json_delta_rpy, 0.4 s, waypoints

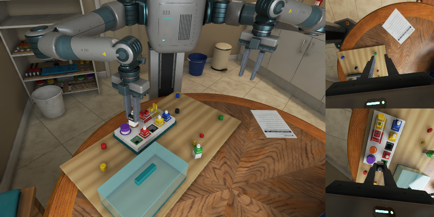R 559 -254 904, 0 -1 -100, 67 74 0, 25. L 481 225 1010, 0 0 -100, 77 64 0, 36. Camera 1129 -252 1382, -78 15 -61, 17 99 3

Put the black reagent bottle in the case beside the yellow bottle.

{"right": {"position": {"x": -31.7, "y": 78.2, "z": -38.2}, "rotation": {"roll": 0.1, "pitch": 0.0, "yaw": -7.9}, "grip": 0.11}, "left": {"position": {"x": -0.1, "y": 0.9, "z": -0.2}}}
